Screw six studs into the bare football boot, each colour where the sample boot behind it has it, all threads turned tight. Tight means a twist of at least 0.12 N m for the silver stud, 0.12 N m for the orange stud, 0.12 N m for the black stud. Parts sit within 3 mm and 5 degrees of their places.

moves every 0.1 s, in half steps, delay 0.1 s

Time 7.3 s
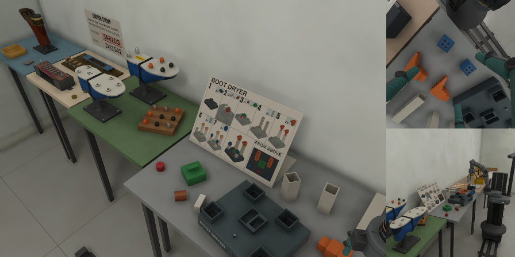C540 R593695334500600500433500426128e575654288

hold
R500498500
R500490500e500490500
R500482500e500480500
R500472500e500470500
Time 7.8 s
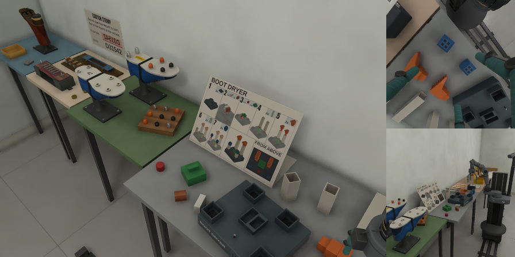C540 R593694334500600500433500426128e575653289

R500464500e500464500
R500456500e502460502
R500448500e505460507
R500448500e504460509
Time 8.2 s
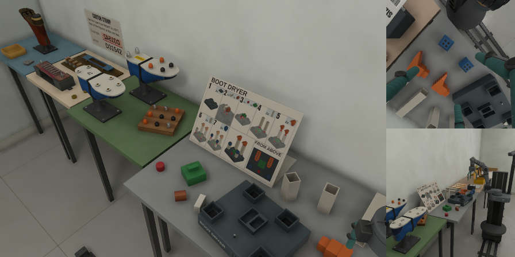C540 R593685334500600500433500426128e576646289

R500454502e501460504
R500460500e500458500
R500460500e500458500
R502458500e500458500
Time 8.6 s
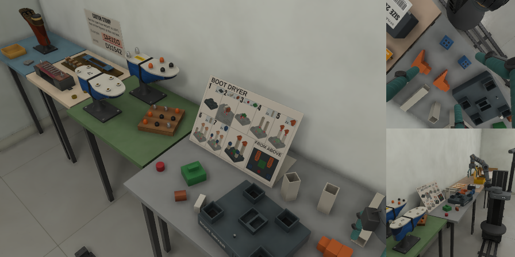C540 R593676334500600500433500426128e576637290

R500458500e500458502
R500460500e500460500
R500462500e500460498
R500460500e500460500
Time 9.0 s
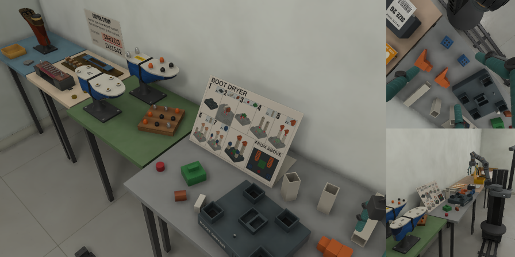C540 R593666334500600500433500426128e576628290

R500458500e500460500
R500460500e500458500
R500460500e500458500
R500458500e500458502
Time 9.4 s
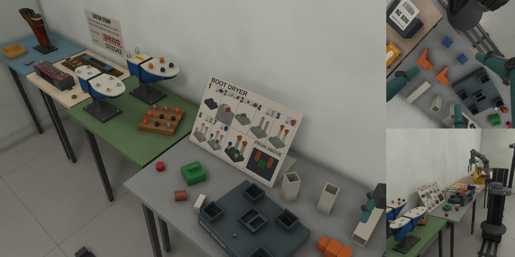C540 R593658334500600500433500426128e576619290

R500460500e500458500
R500460500e500460500
R500460500e500460500
R500460500e500460500
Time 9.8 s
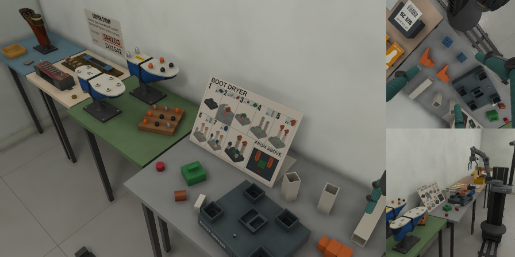C540 R593649334500600500433500426128e576610290

R500460500e500460500
R500460500e500460500
R500460500e500460500
R500460500e500460500
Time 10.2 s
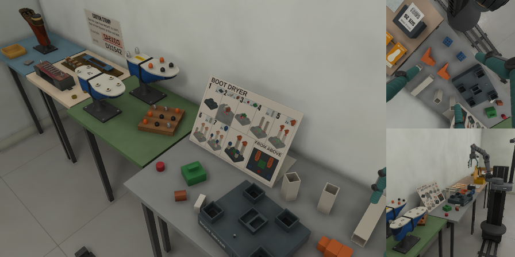C540 R593640334500600500433500426128e576602290

R500462500e500460500
R500466500e497460496
R500472500e494458491
R500482500e496470493
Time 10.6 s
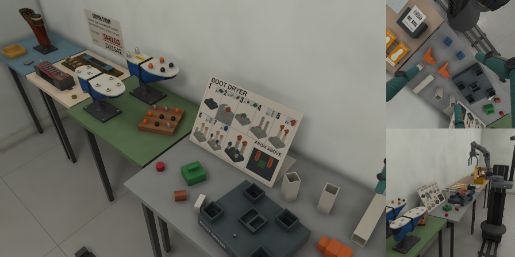C540 R593632334500600500433500426128e576593289

R500492500e500488498
hold
hold
hold
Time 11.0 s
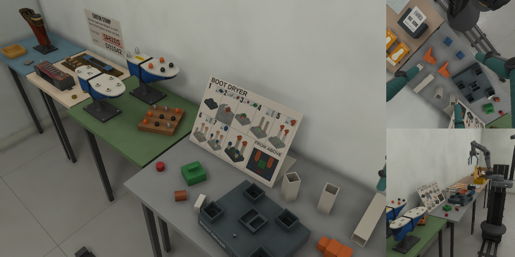C540 R593631334500600500433500426128e575589288

hold
B501500500
B504500499
B509500497
B513500496
B516500496
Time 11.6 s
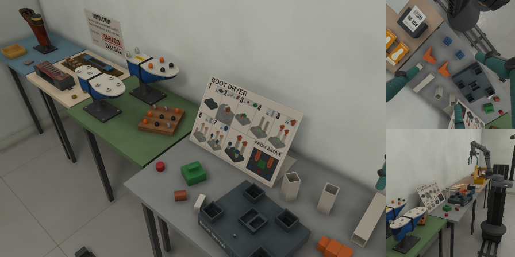C540 R593631335500600500433500426128e574589290

B520500495
B524500493
B527501492
R498500502 B531501491
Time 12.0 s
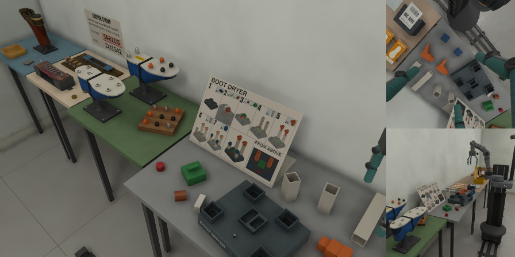C540 R588631340500600500431500427128e569589295

B534500491
B538501490
B541502488
B545502487
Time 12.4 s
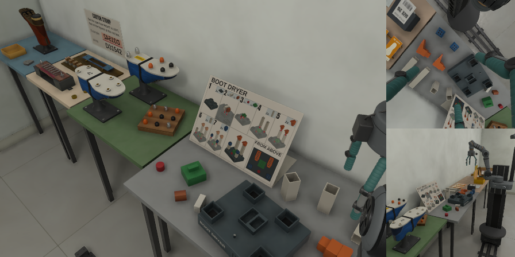C540 R580631349500600500430500429128e560589304

B548503487
B551504486
B553504485
B556505484
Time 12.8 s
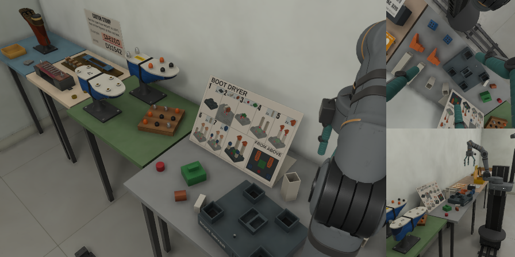C540 R569631362500600500427500432128e547589318

B559506484
B561507484
B563508483
B565509482
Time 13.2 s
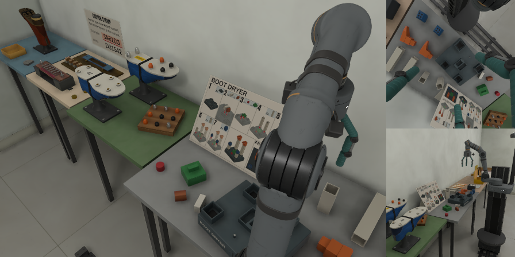C540 R554631377500600500423500436128e530589334

B567510481
B569511481
B570513481
B571515480
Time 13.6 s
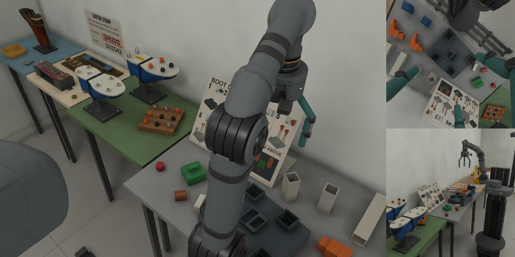C540 R538631394500600501420500440128e512589352

B572515480
B573516480
B573518480
B574519479
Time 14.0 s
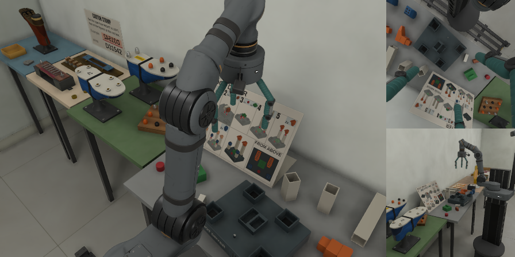C540 R520631412500600501416500445128e491589372

B573520479
B572522480
B572523480
B572523479
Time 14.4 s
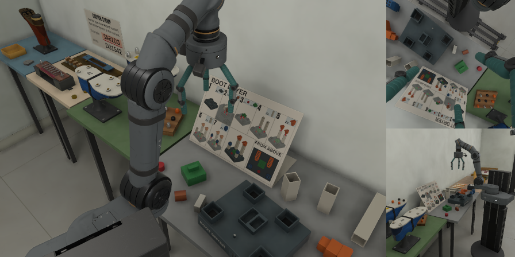C540 R501631431500600500413500450128e469589392

B570524480
B569525480
B568526480
B566527481
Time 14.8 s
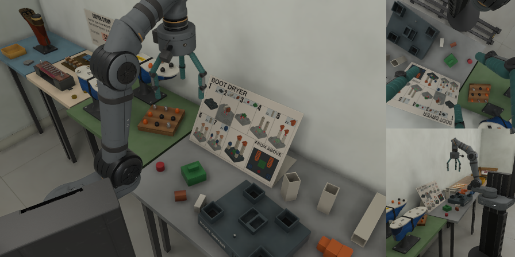C540 R482631448500600500410500456128e448589412

B564527481
B562527481
B560527482
B558527483
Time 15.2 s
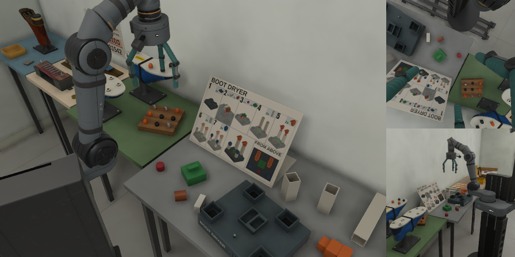C540 R464631465500600500408500461128e428589431

B555526483
B553526484
B550526485
B547525485
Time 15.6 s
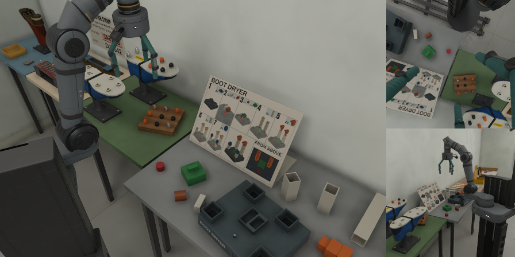C540 R448631479500600500406500466128e411589447

B544524486
B541523487
B538522488
B535521489
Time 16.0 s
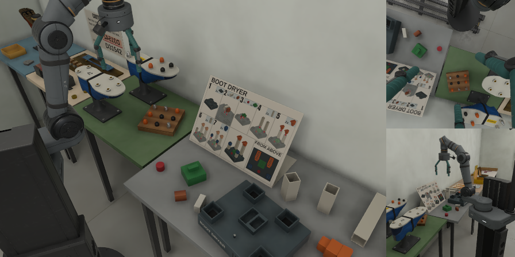C540 R435631491500600500405500470128e396589460

B532520489
B529518490
B526516491
B523514493
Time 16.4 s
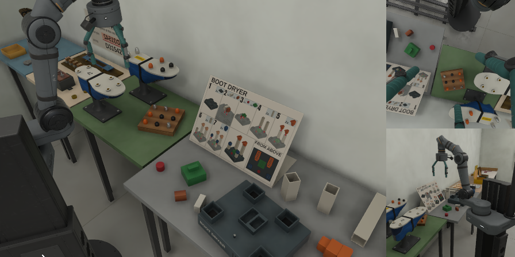C540 R424630499500600500404500473128e385589470

B520512494
B516511495
B513509495
B510506496
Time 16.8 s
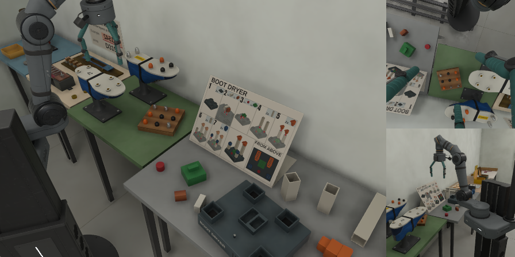C540 R418631505500600500403500475128e378589476

B507504498
hold
hold
hold
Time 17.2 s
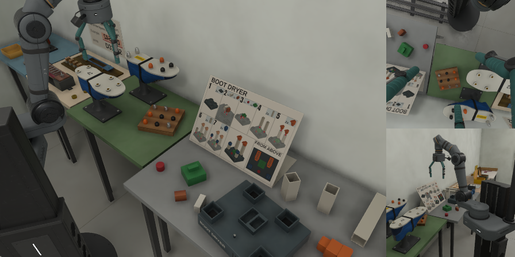C540 R416631507500600500403500476128e376589478

hold
hold
hold
hold
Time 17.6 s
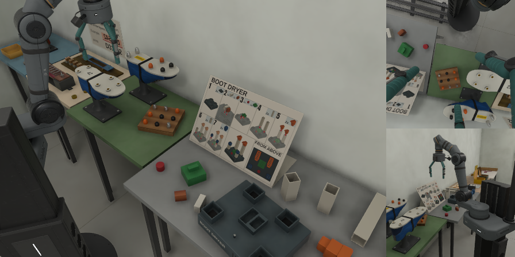C540 R416631506500600500403500476128e376589478

hold
R504516507500490500460
R505536515500478500460
R509554525500468500460
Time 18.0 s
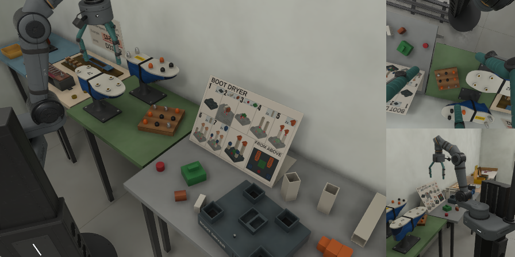C540 R417633507500600500404500471126e375589478

R510566531500464500460
R514580538500462500460
R515590544502460498460
R515594546502460498460
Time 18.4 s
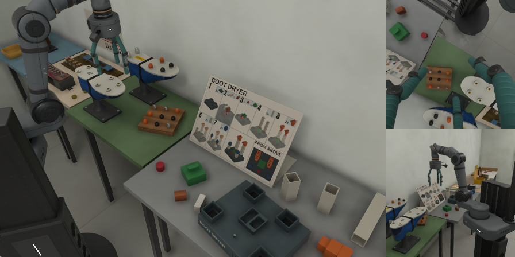C540 R419649515499600500416499446094e374589480

R515594544502460500460
R517596544502460500460
R517596546502460498463
R515594546502462498500
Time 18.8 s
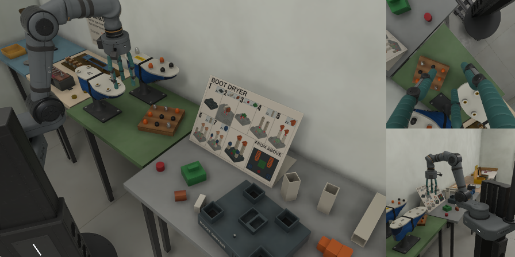C540 R422670524499600500435499424058e378590485

R515594546502460500500
R517596544500460500500
R517596544500460498500
R517596544502460498500
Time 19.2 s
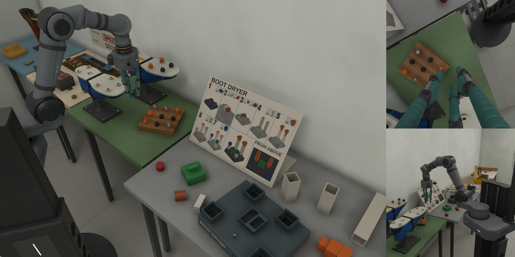C540 R426691534499600499460499409034e386595495

R517594544502460498500
R516594542502460500500
R514590540502460500500
R512576532502460498500
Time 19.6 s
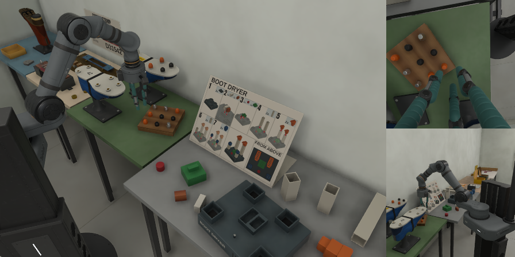C540 R429711543499600499488499401034e395604506

R509562525504462497500
R505546515502472500500
R504530507502486500500
R503516504
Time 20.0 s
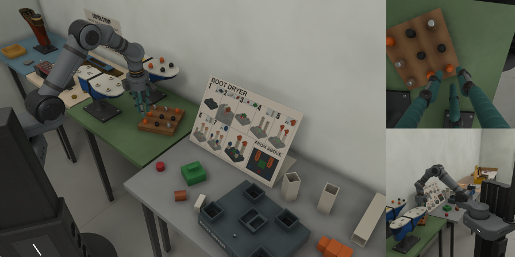C540 R430724548499600499511500401034e400613513

hold
hold
hold
R500508500
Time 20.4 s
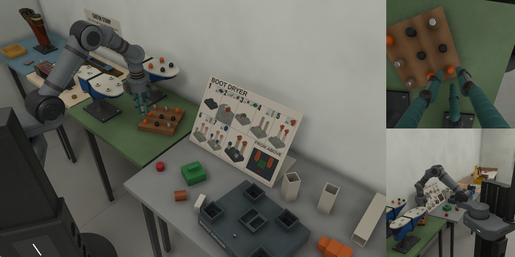C540 R431725548500600500512500401034e400614514

R500518500500498500500
R498528502
R498532502
R498534502
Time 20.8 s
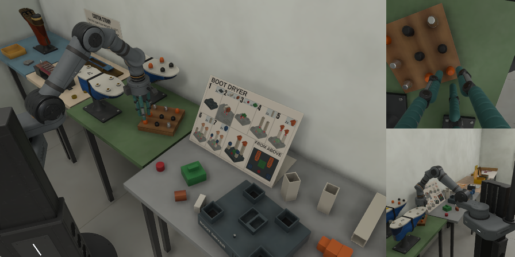C540 R430729548500600500512500401034e401616515

R498534500
R500530500
R500524500
R500516500
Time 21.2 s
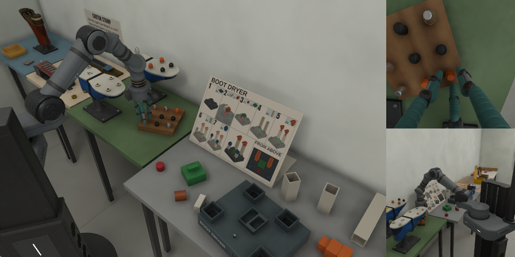C540 R430736548500600500512500401034e403620517

R500510500500500500484
hold
R500502500
R500502500
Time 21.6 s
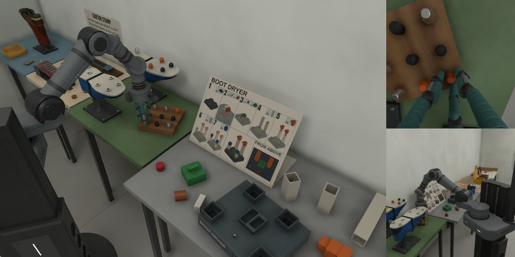C540 R430738549500600500512500401024e404621518

hold
hold
R499502496500500500496
R498502490
R497502484
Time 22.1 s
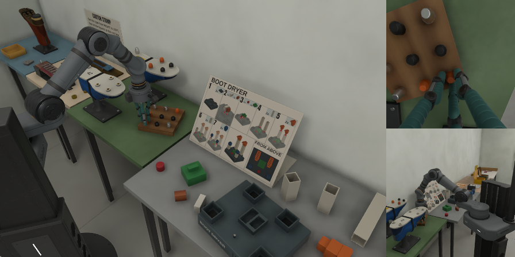C540 R430738548500600500512500401022e404621518

R494502479
R493502473
R494502471
R495502473
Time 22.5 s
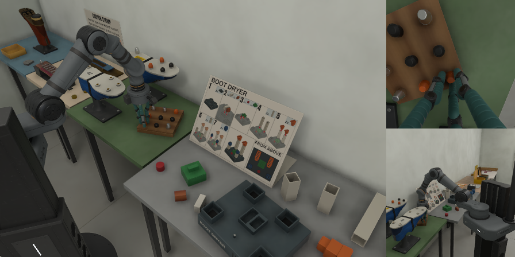C540 R429738545500600501512501401022e404619516

R493502477
R495502483
R497502486
hold
